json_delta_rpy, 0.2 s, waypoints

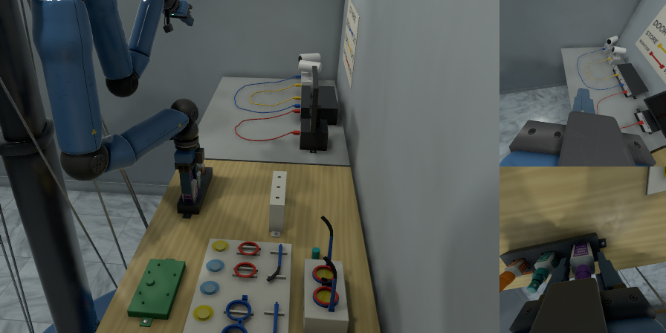R 286 -10 80, 0 -1 -100, -32 -95 1, 54. L 354 571 421, 49 65 -58, 80 -61 0, 0. Base. Camera 249 -1133 766, 16 85 -49, 98 -19 0

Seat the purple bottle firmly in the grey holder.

{"right": {"position": {"x": 0.1, "y": 0.0, "z": -5.2}, "rotation": {"roll": 0.1, "pitch": -0.1, "yaw": 0.1}}, "left": {"position": {"x": 0.1, "y": 0.0, "z": -0.4}}, "base": {"forward": 0.1, "left": 0.2, "turn_left": 0.0}}
